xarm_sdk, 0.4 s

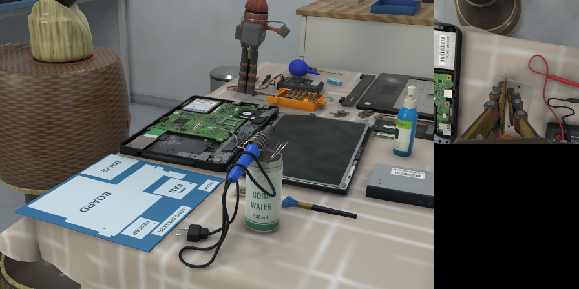R 533 -14 31, -9 2 -100, 27 96 0, 3. Base. Camera 416 -1443 457, 2 92 -39, 100 -2 1
arm.set_servo_cartesian([532.7, -14.1, 31.2, -179.8, -5.5, 164.5])
arm.set_gripper_position(21)
base.move(0.0, 0.0, 0.0)

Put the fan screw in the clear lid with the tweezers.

arm.set_servo_cartesian([532.6, -14.5, 28.8, -179.9, -5.1, 164.5])
arm.set_gripper_position(117)
base.move(0.0, -0.1, 0.0)
